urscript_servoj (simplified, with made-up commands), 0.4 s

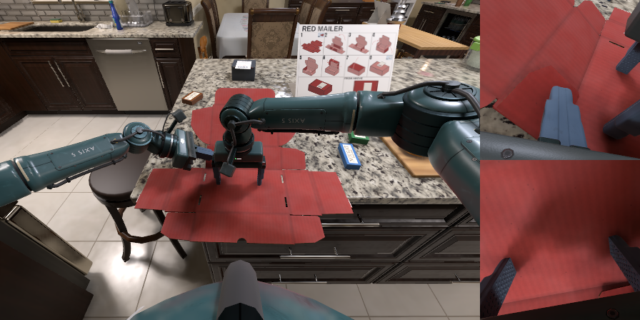R joints 92 11 -102 83 -90 78 -107, 479 3 930, 5 0 -100, 2 100 0, 100. L joints 68 44 -82 86 -53 37 -64, 549 69 953, 22 -85 -48, -97 -25 -1, 0. Torso joints 414. Base. Head 0 43. Camera 110 0 1347, 73 0 -68, 0 -100 0
right: servoj([1.6020, 0.1939, -1.7773, 1.4506, -1.5630, 1.3612, -1.8601])
right: rq_move(24)
left: servoj([1.1802, 0.7653, -1.4242, 1.4991, -0.9241, 0.6524, -1.1153])
left: rq_move(255)
set_torso([0.414])
set_base([0.000, 0.000, 0.0000])
set_head([0.0005, 0.7513])

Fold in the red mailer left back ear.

right: servoj([1.5793, 0.1920, -1.7917, 1.4494, -1.5684, 1.3464, -1.8612])
left: servoj([1.1780, 0.7586, -1.4196, 1.4824, -0.9197, 0.6612, -1.1237])
set_torso([0.413])
set_base([0.000, 0.000, 0.0002])
